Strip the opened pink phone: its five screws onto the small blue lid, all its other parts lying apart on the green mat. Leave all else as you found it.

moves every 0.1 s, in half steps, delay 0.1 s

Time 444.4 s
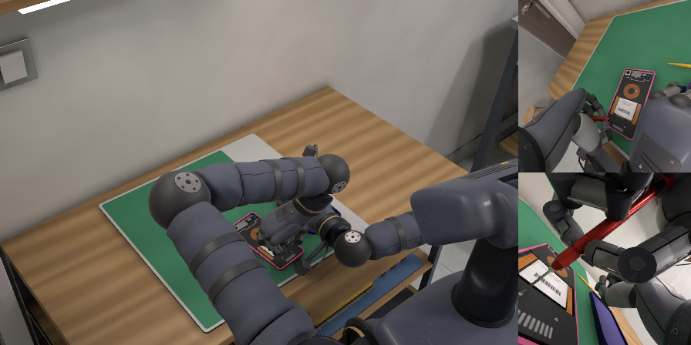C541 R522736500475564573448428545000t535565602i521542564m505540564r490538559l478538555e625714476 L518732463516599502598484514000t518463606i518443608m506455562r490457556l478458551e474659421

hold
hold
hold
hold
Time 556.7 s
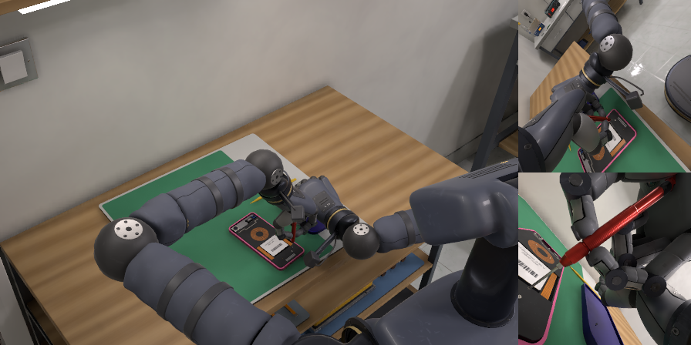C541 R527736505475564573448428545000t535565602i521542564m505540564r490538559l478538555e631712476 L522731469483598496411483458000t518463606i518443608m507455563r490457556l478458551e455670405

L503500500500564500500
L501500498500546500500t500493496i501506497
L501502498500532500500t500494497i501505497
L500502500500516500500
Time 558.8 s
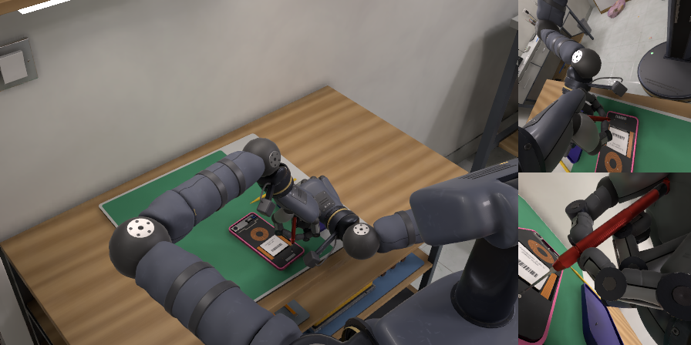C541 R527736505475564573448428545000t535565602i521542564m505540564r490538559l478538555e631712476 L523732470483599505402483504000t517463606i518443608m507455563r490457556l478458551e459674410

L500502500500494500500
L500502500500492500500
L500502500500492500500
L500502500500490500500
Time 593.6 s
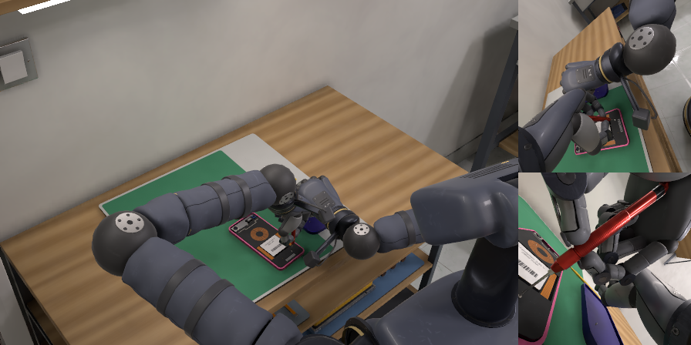C541 R527736505475564573448428545000t535565602i521542564m505540564r490538559l478538555e631712476 L522733469487599489450484415000t518463606i519443608m507455562r490457556l478458551e455664403

L500504500499474502500
L498504499500474500500
L498504499500476500500
L498504499499476502500
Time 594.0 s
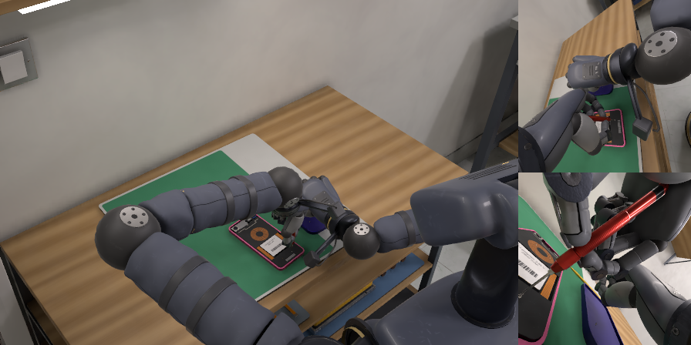C541 R527736505475564573448428545000t535565602i521542564m505540564r490538559l478538555e631712476 L522733469489599487467484407000t518463606i519443608m507455562r490457556l478458551e456662404

L500504500500474503500
L498504499500474500500
L498504499500474500500
L498504499499474502500
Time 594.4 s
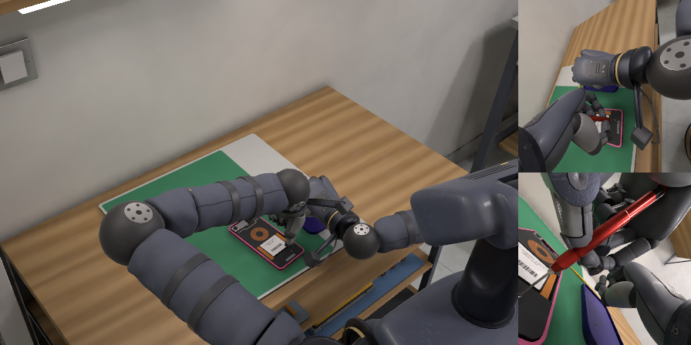C541 R527736505475564573448428545000t535565602i521542564m505540564r490538559l478538555e631712476 L522733468492599485485484402000t518463606i519443608m507455562r490457556l478458551e458661406

L501504498499480502500
L501504498500488500500
L500504500500494500500
hold
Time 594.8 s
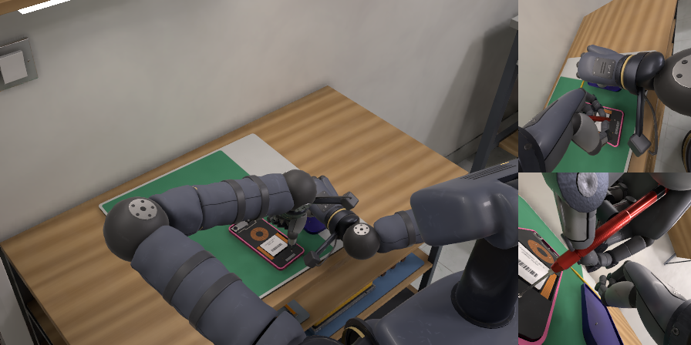C541 R527736505475564573448428545000t535565602i521542564m505540564r490538559l478538555e631712476 L522733468494599484498484401000t518463606i519443608m507455562r490457556l478458551e459661407

hold
hold
hold
L498504499500494500500
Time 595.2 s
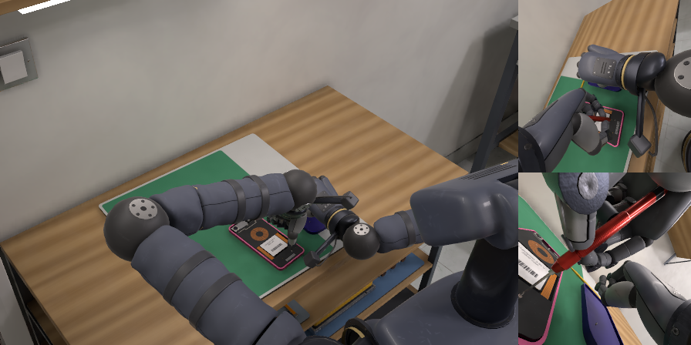C541 R527736505475564573448428545000t535565602i521542564m505540564r490538559l478538555e631712476 L522733468494599484498484401000t518463606i519444608m507455562r490457556l478458551e459661407

L500504497500488500500
L501504498499480502500
L500504500499474502500e516490516
L500504500500472500500
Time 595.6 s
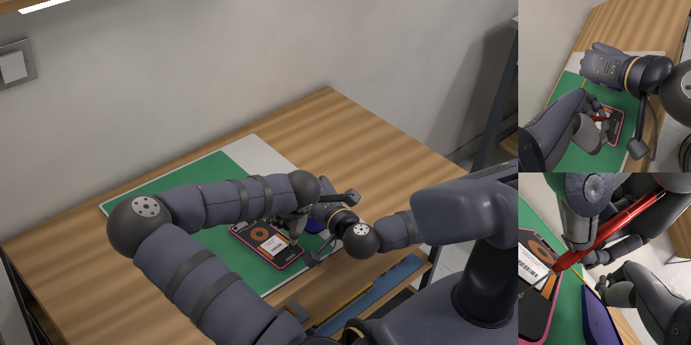C541 R527736505475564573448428545000t535565602i521542564m505540564r490538559l478538555e631712476 L522733468495598483510484402000t518463606i519443608m507455562r490457556l478458551e460661408

L500504497500470500500
L500504497499470502500
L500504500499472502500
L501504498500472500500
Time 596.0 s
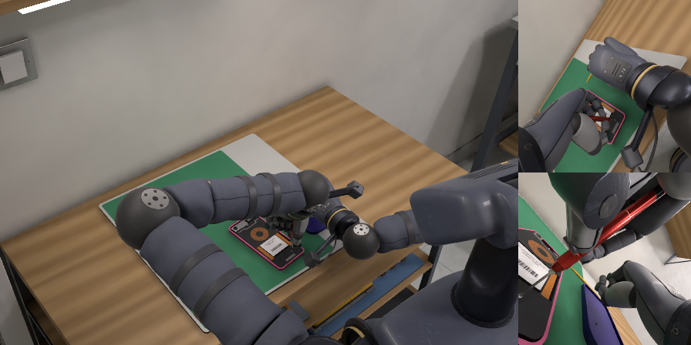C541 R527736505475564573448428545000t535565602i521542564m505540564r490538559l478538555e631712476 L522733468499599483531484406000t518464606i519444608m507455562r490457556l478458551e463659411

L501504498500470500500
L501504498498470499500
L501504498497472500500
L501504498499472502500e520494517
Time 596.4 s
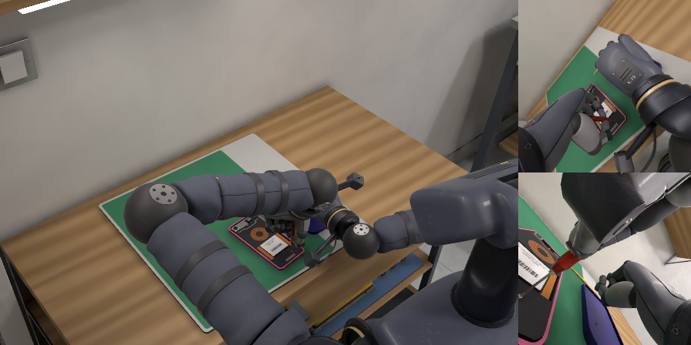C541 R527736505475564573448428545000t535565602i521542564m505540564r490538559l478538555e631712476 L522733468503598483550484415000t518464606i519443608m507455562r490457556l478458551e466659414

L501504498500470500500
L501504498500470500500
L501504498500470500500
L501504498499472502500
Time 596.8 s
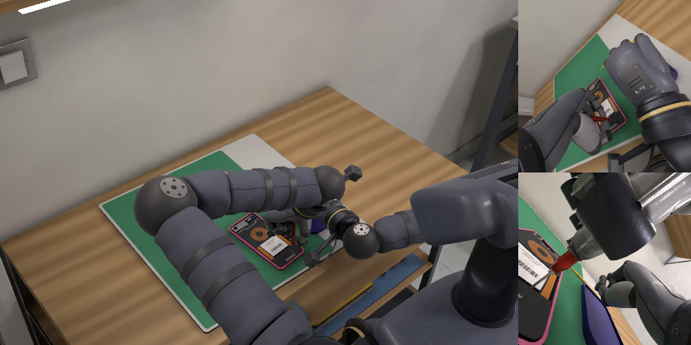C541 R527736505475564573448428545000t535565602i521542564m505540564r490538559l478538555e631712476 L522733468507599484568484428000t518464606i519444608m507455562r490457556l478458551e469658417

L501504498497472500500
L500504500498470499500
L501504498500470500500
L501504498500472500500
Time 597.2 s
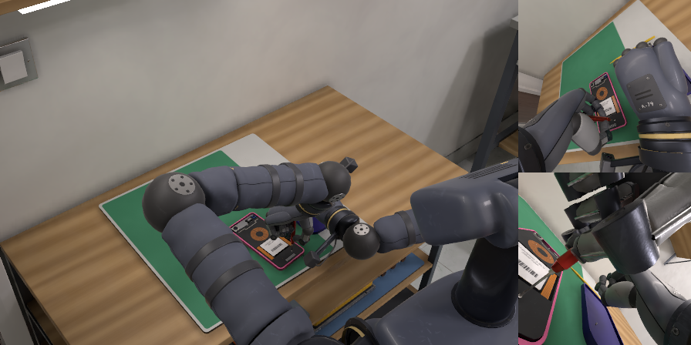C541 R527736505475564573448428545000t535565602i521542564m505540564r490538559l478538555e631712476 L522733467510598486582484445000t518464606i519444608m507455562r490457556l478458551e472659419

L503504500500472500500
L503504500499470502500e518496512
L500504500497470500500
L500504500498472499500
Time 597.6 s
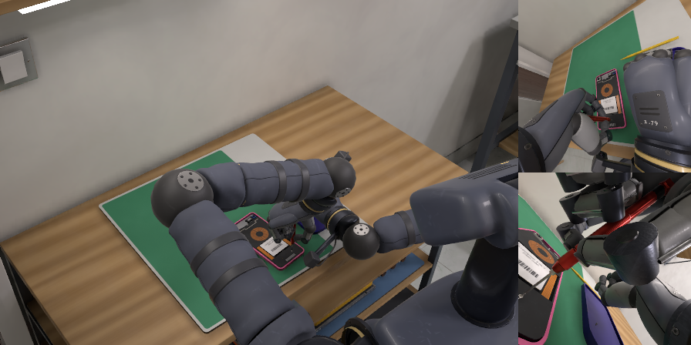C541 R527736505475564573448428545000t535565602i521542564m505540564r490538559l478538555e631712476 L523733467513599488592484464000t518464606i519444608m507455562r490457556l478458551e475659422

L501504498500472500500
L503504500500470500500
L502504501500470500500
L503504500500470500500
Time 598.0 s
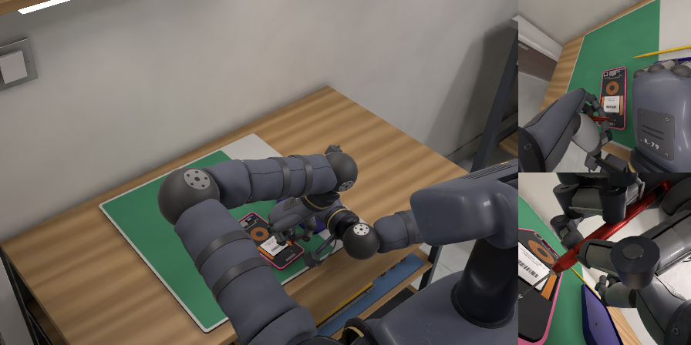C541 R527736505475564573448428545000t535565602i521542564m505540564r490538559l478538555e631712476 L523733467515598491597484484000t518464606i519444608m507455562r490457556l478458551e477660423

L503504500500472500500
L502504501498472499500
L500504500498472499500
L501504498500478500500
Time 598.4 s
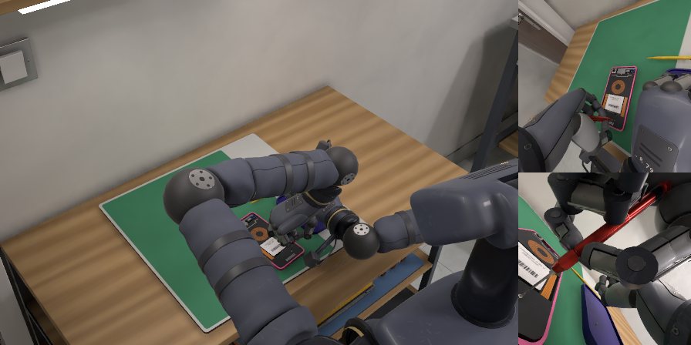C541 R527736505475564573448428545000t535565602i521542564m505540564r490538559l478538555e631712476 L523733467517598495598483505000t518464606i519444608m507455562r490457556l478458551e479661425

L503504500500486500500
L502504501499492502500
hold
L500504500498500499500
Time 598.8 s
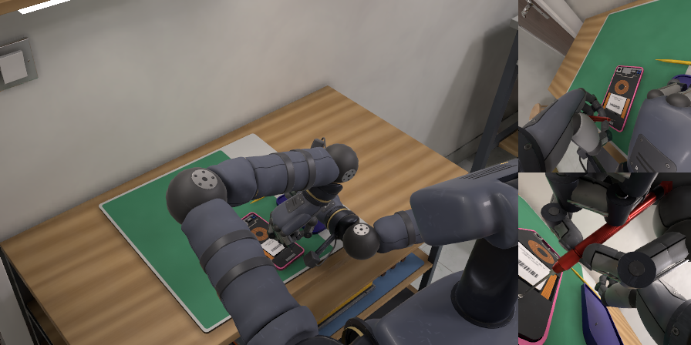C541 R527736505475564573448428545000t535565602i521542564m505540564r490538559l478538555e631712476 L523733468517599496598484515000t518464606i519444608m507455562r490457556l478458551e480662426

hold
Lt500492496i501506497
Lt500493497i501504498
hold
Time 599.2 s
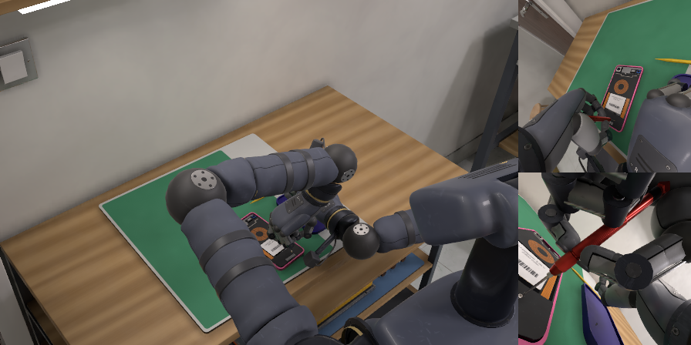C541 R527736505475564573448428545000t535565602i521542564m505540564r490538559l478538555e631712476 L523733468517598496598483515000t518464606i519443608m507455562r490457556l478458551e479663426

hold
hold
hold
hold
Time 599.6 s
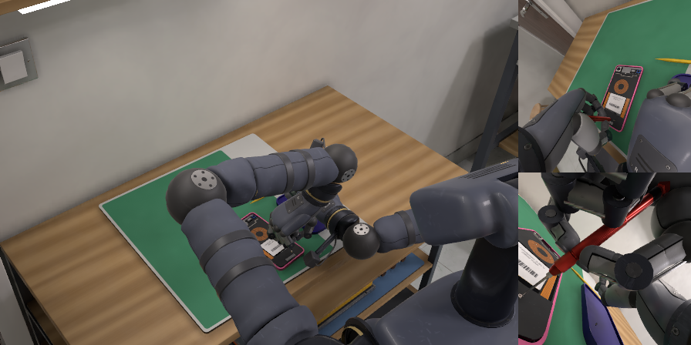C541 R527736505475564573448428545000t535565602i521542564m505540564r490538559l478538555e631712476 L523733468517598496598483515000t517463607i519443608m507455562r490457556l478458551e479663426

L500496500
L500492500500502500500
L498490499500514500500
L498492499502530501500
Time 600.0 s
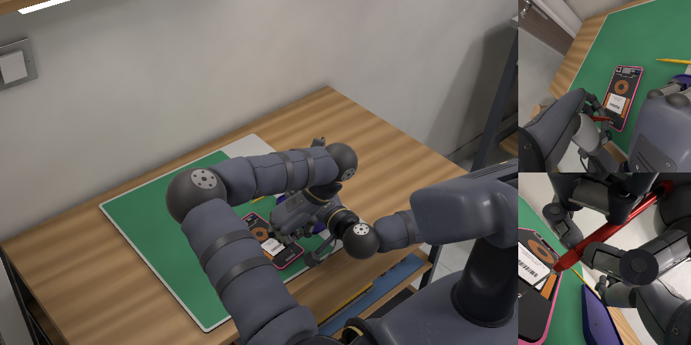C541 R527736505475564573448428545000t535565602i521542564m505540564r490538559l478538555e631712476 L523732468517598495598483513000t517463607i519443608m507455562r490457556l478458551e479662426

L498494499503552500500e486482486
L497496500501572498500
L497498503500586500500
L497498503500594500500t501492496i501506497e461492468
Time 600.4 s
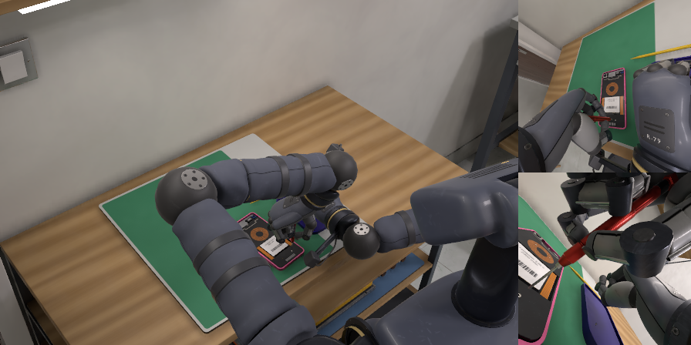C541 R527736505475564573448428545000t535565602i521542564m505540564r490538559l478538555e631712476 L523731467514598489594483469000t517463607i519443608m507455562r490457556l478458551e476659423

L499498502500598500500t501492495i501507496
L499500502500598500500t501491495e454498459
L500500503500598500500
L500500503500598500500
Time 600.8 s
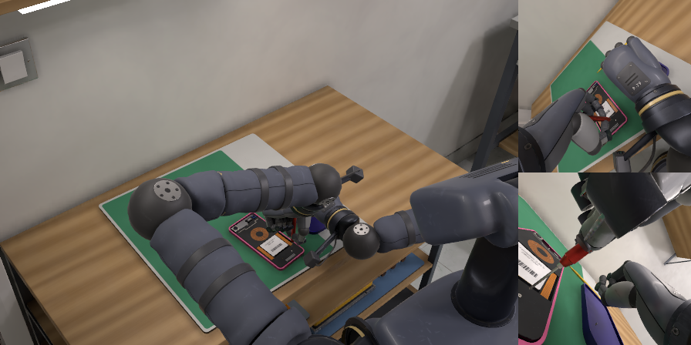C541 R527736505475564573448428545000t535565602i521542564m505540564r490538559l478538555e631712476 L522731468503598482549483415000t517463606i518443608m507455562r490457556l478458551e467658415

L500500503500598500500e456514456
L500500503500598500500
L502500501500596500500
L502500501501594498500e479520478
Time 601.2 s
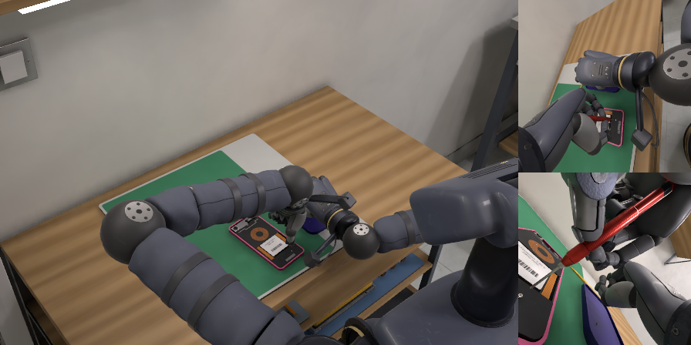C541 R527736505475564573448428545000t535565602i521542564m505540564r490538559l478538555e631712476 L522731468490598485479483404000t517463606i518443608m507455562r490457556l478458551e458661406

L500498503501592498500
L502500501500592500500
L503500500500592500500
L503500500500594500500
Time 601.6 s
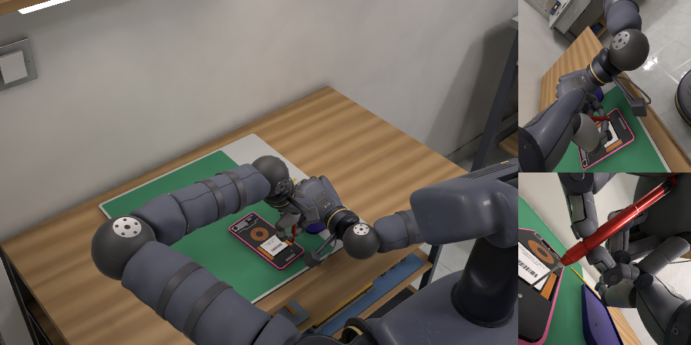C541 R527736505475564573448428545000t535565602i521542564m505540564r490538559l478538555e631712476 L522731469483598495422483440000t517463606i518443608m507455562r490457556l478458551e455666403

L504500501500588500500
L503500500500578500500e520522529
L503500500500562500500
L501502498500544500500
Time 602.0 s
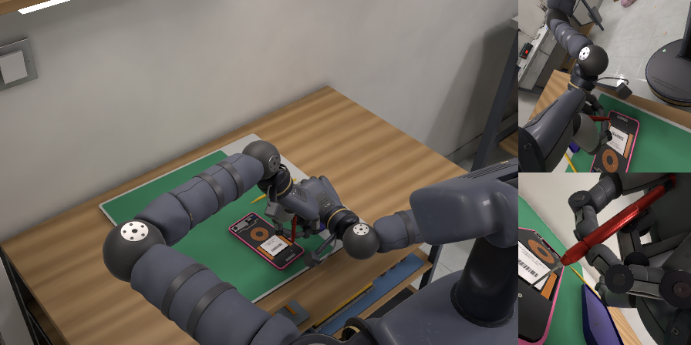C541 R527736505475564573448428545000t535565602i521542564m505540564r490538559l478538555e631712476 L523731470483598505401483496000t517463606i518443608m507455562r490457556l478458551e457673408

L501504498500526500500t501492496i501506497
L500504500t501494497i501505498
hold
L500502500500498500500
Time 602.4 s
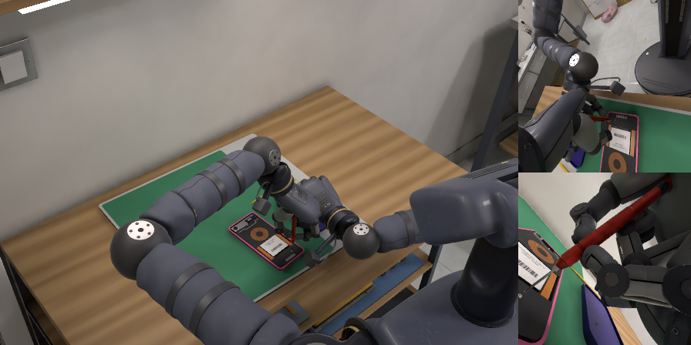C541 R527736505475564573448428545000t535565602i521542564m505540564r490538559l478538555e631712476 L523732470484598508402484512000t517463607i518443608m507455562r490457556l478458551e459676411

L500502500500496500500
L500502500500494500500
L500500500500492500500
L500500500500492500500
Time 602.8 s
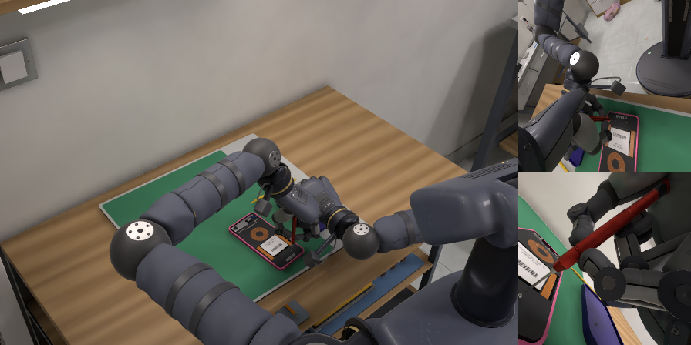C541 R527736505475564573448428545000t535565602i521542564m505540564r490538559l478538555e631712476 L523732470484599507402484509000t517463607i519443608m507455562r490457556l478458551e459676410

hold
L500500500502496501500
hold
hold
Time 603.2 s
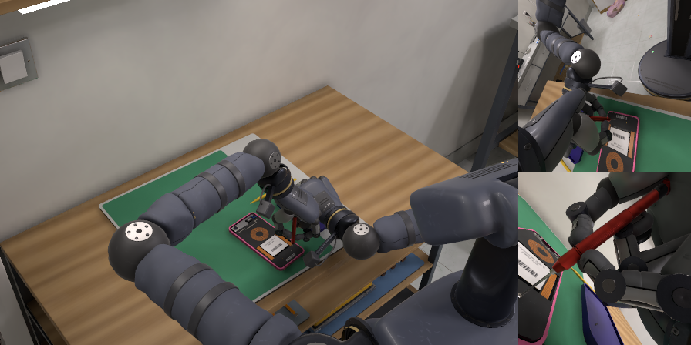C541 R527736505475564573448428545000t535565602i521542564m505540564r490538559l478538555e631712476 L523732470484598507402483505000t517463607i519443608m507455562r490457556l478458551e458676410

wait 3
L500500500500498500500
L500500500500496500500
L500500500500496500500
L500500500500494500500
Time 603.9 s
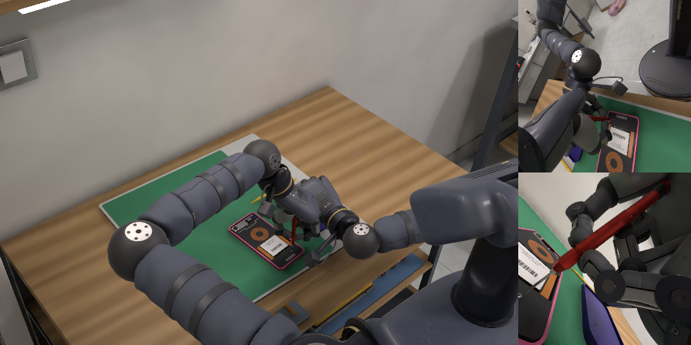C541 R527736505475564573448428545000t535565602i521542564m505540564r490538559l478538555e631712476 L523732470483598507401483503000t517463607i519443608m507455562r490457556l478458551e458675410

L500500500500492500500
L498502499500492500500
L498502499500492500500e497490495
L498502499500490500500
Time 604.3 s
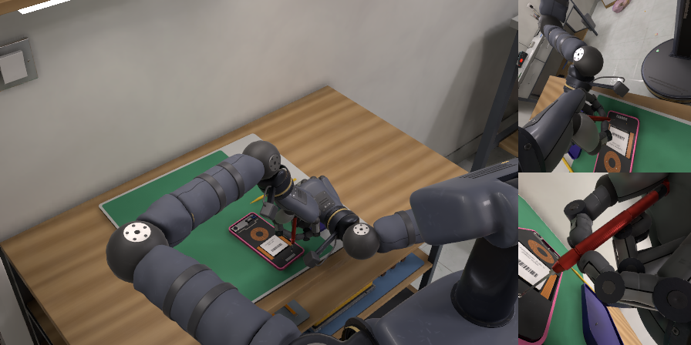C541 R527736505475564573448428545000t535565602i521542564m505540564r490538559l478538555e631712476 L523733470483598506401483498000t517463607i519443608m507455562r490457556l478458551e458675409

L499504502500486500500t502493496i501505497
L499504502500486500500
L498504499500486500500
L498504499500484500500t501492495i501506497
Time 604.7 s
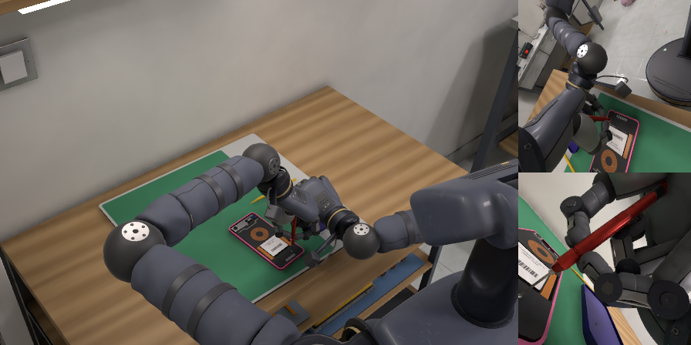C541 R527736505475564573448428545000t535565602i521542564m505540564r490538559l478538555e631712476 L523733470483598504402483489000t518463606i519443608m507455562r490457556l478458551e457674408

L497504500500480500500t501491495i501507497
L498504499500476500500
L498504499500476500500
L497504500500476500500
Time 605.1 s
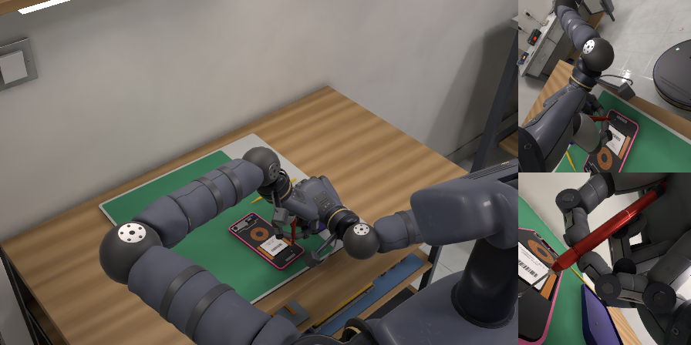C541 R527736505475564573448428545000t535565602i521542564m505540564r490538559l478538555e631712476 L522733470482598502405484475000t518463606i519443607m507455562r490457556l478458551e456673406

L497504500499476502500
L499504502499476502500
L498504499500480500500
L498504499500488500500e498490496
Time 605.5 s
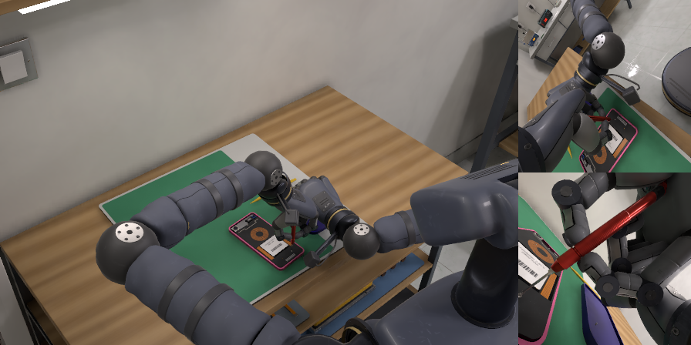C541 R527736505475564573448428545000t535565602i521542564m505540564r490538559l478538555e631712476 L522733470482598498411483458000t518463606i519443607m507455562r490457556l478458551e455671405

L498504499500494500500
L500504500
hold
hold
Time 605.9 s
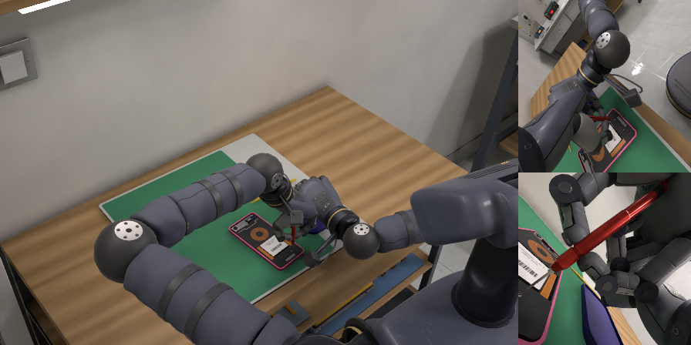C541 R527736505475564573448428545000t535565602i521542564m505540564r490538559l478538555e631712476 L522733470483598498414484453000t518463606i519443607m507455562r490457556l478458551e455669404

hold
L498504499500496500500
L498504499500488500500
L498504499500482500500
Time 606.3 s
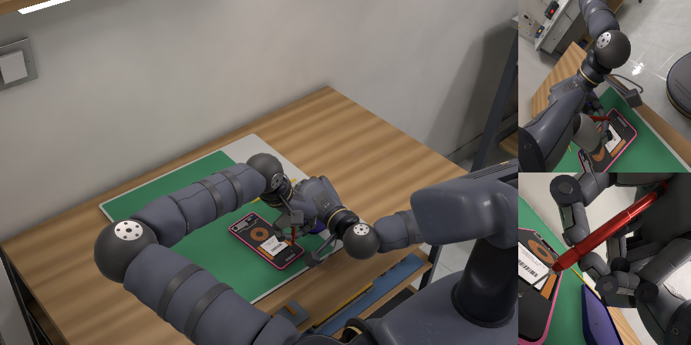C541 R527736505475564573448428545000t535565602i521542564m505540564r490538559l478538555e631712476 L522733470483598497414484452000t518463606i519443607m507455562r490457556l478458551e455669404

L498504499500478500500
L497504500499474502500
L498504499499474502500
L500504500500474500500
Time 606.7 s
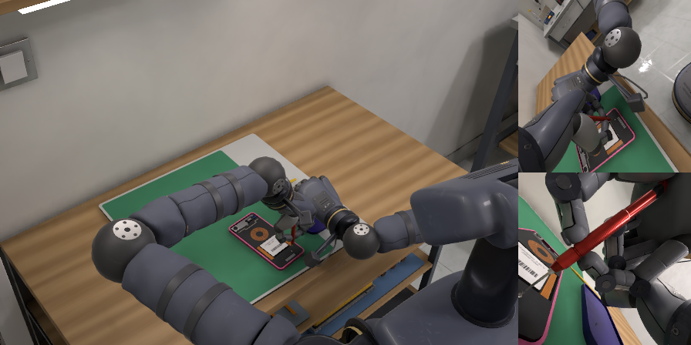C541 R527736505475564573448428545000t535565602i521542564m505540564r490538559l478538555e631712476 L522733469483598495423484438000t518463606i519443607m507455562r490457556l478458551e455668404

L498504499500474500500e503486500
L498504499500474500500
L498504499500476500500
L498504499499476502500
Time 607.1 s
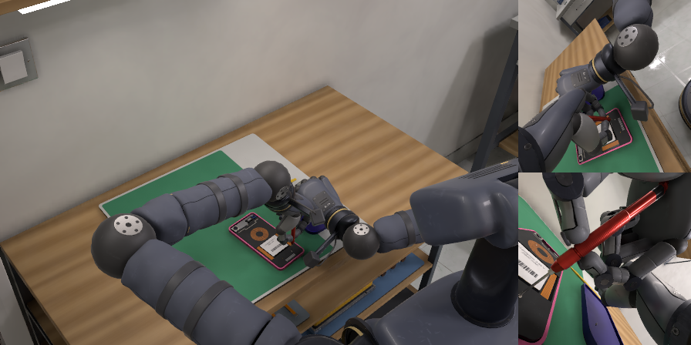C541 R527736505475564573448428545000t535565602i521542564m505540564r490538559l478538555e631712476 L522733469485599492436484424000t518463606i519443607m507455562r490457556l478458551e455665403

L498504499499474502500
L500504500500474500500
L498504499500474500500
L498504499500474500500
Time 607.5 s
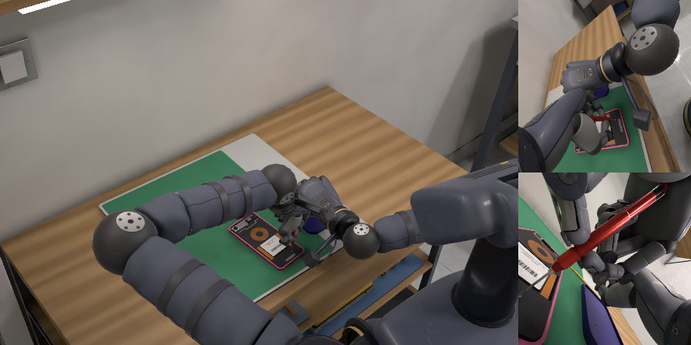C541 R527736505475564573448428545000t535565602i521542564m505540564r490538559l478538555e631712476 L522733469487598489452484414000t518463606i519444607m507455562r490457556l478458551e455664404

L498504499500474500500e508490506
L498504499499474502500
L501504498499474502500
L500504500500474500500
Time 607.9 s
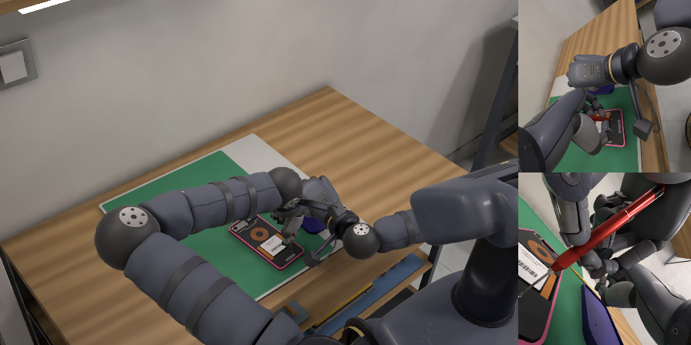C541 R527736505475564573448428545000t535565602i521542564m505540564r490538559l478538555e631712476 L522733469489598486469484406000t518463606i519443607m507455562r490457556l478458551e457662405

L498504499500474500500
L500504497499474502500
L501504498499476502500
L500504500500482500500
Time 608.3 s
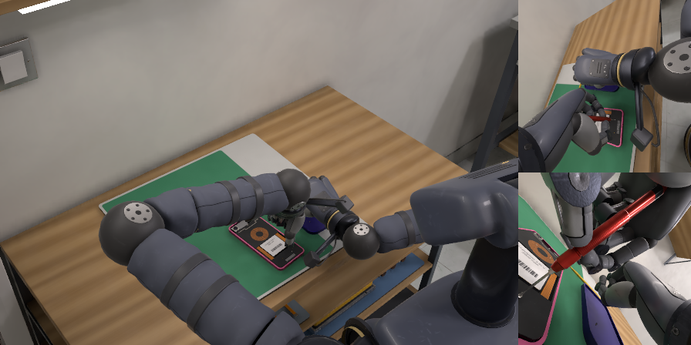C541 R527736505475564573448428545000t535565602i521542564m505540564r490538559l478538555e631712476 L522733468492598484488484402000t518463606i519444607m507455562r490457556l478458551e458661406

L498504499500488500500
hold
hold
hold
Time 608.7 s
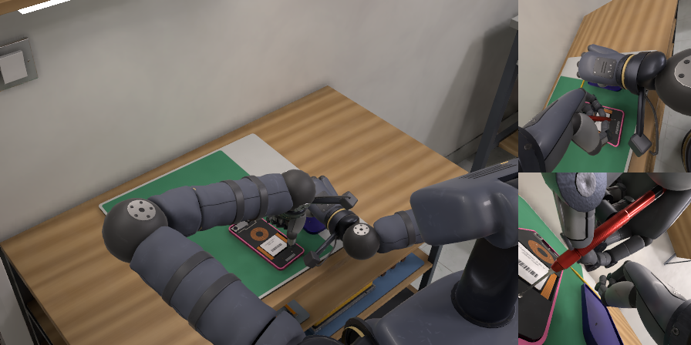C541 R527736505475564573448428545000t535565602i521542564m505540564r490538559l478538555e631712476 L522733468494599484498484401000t518464606i519444607m507455562r490457556l478458551e459661407

hold
L501504498500492500500
L501504498500486500500
L501504498499480502500
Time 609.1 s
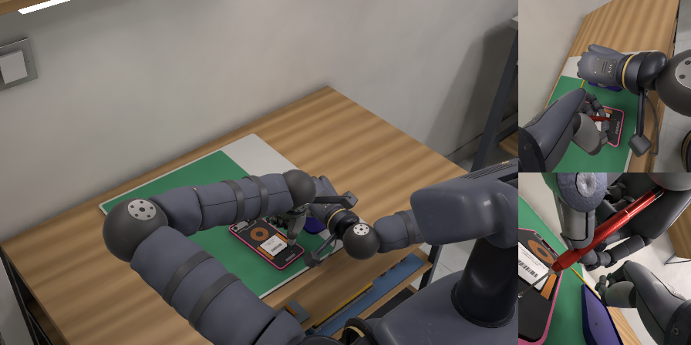C541 R527736505475564573448428545000t535565602i521542564m505540564r490538559l478538555e631712476 L522733468494599484500484401000t518464606i519444607m507455562r490457556l478458551e459661407

L501504498499474502500e513492513
L501504498500472500500
L500504497500472500500
L500504497498470499500
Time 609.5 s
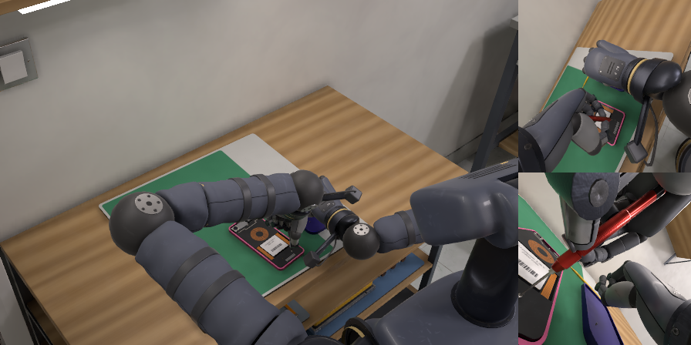C541 R527736505475564573448428545000t535565602i521542564m505540564r490538559l478538555e631712476 L522733468497599483518484403000t518464606i519444607m507455562r490457556l478458551e461660410

L501504498497470500500
L501504498499472502500
L501504498500472500500e517492514
L501504498500470500500
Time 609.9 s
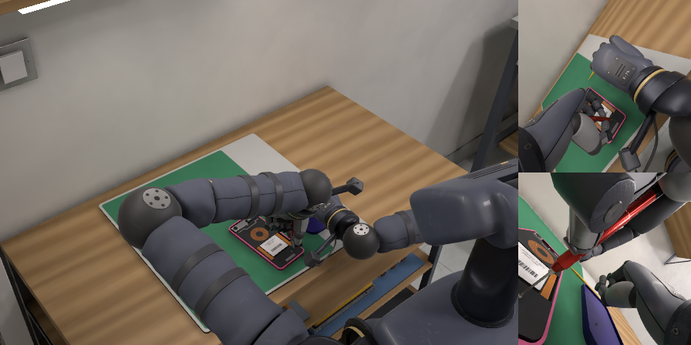C541 R527736505475564573448428545000t535565602i521542564m505540564r490538559l478538555e631712476 L522733468501598483538484409000t518464606i519444607m507455562r490457556l478458551e464660412

L501504498499470502500
L501504498499472502500
L501504498498472499500
L501504498498470499500
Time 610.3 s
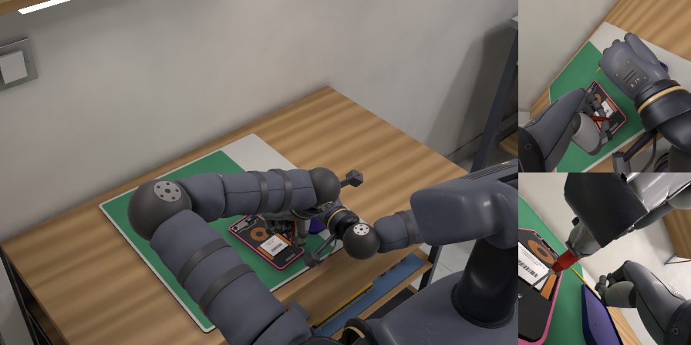C541 R527736505475564573448428545000t535565602i521542564m505540564r490538559l478538555e631712476 L522733468504599483557484420000t518464606i519444607m507455562r490457556l478458551e467659415

L501504498500470500500
L501504498499472502500
L501504498499472502500
L501504498500470500500
